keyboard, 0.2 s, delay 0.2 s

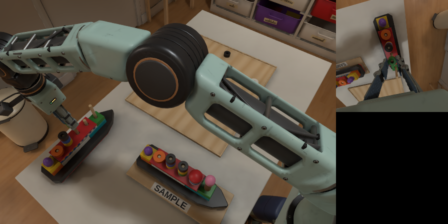R -310 604 375, 6 100 8, -82 0 57, 27. Base. Camera 767, -2 83 55, 100 2 0

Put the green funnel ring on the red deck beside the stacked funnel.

> f9 w1 x13
